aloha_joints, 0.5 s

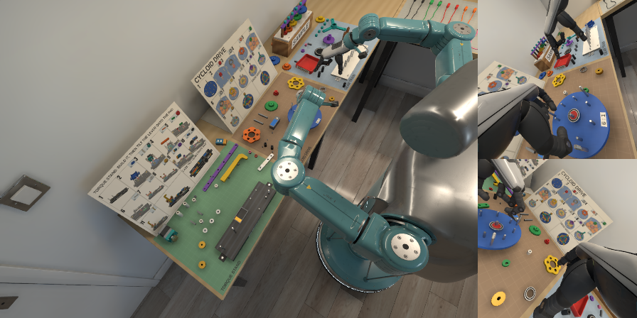R joints 86 83 -65 110 84 -61 11, 518 -395 125, 1 1 -100, 96 29 1, 63, tips 15 -8 124, 15 97 126, 6 43 74. L joints 100 -3 -85 80 65 -63 38, 516 -169 98, -1 -2 -100, -65 76 -1, 22, tips 16 -21 107, 17 -72 108, 6 -44 66. Torso joints 209. Base. Camera 286 461 916, 36 -33 -87, -82 -55 -13
[1.740, -0.054, -1.490, 1.393, 1.137, -1.098, 0.666, 0.23, 0.016, -0.021, 0.107, 0.017, -0.072, 0.108, 0.006, -0.044, 0.066, 1.497, 1.446, -1.141, 1.912, 1.474, -1.070, 0.186, 0.65, 0.015, -0.008, 0.124, 0.015, 0.097, 0.126, 0.006, 0.043, 0.074, 0.209, 0.000, 0.000, 0.000]

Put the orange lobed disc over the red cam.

[1.751, 0.305, -1.452, 1.808, 1.067, -1.260, 0.915, 0.23, 0.016, -0.021, 0.107, 0.016, -0.072, 0.108, 0.006, -0.043, 0.074, 1.530, 1.172, -1.139, 1.943, 1.220, -1.216, 0.552, 0.65, 0.015, -0.008, 0.124, 0.015, 0.101, 0.125, 0.006, 0.043, 0.074, 0.209, 0.000, 0.000, 0.000]
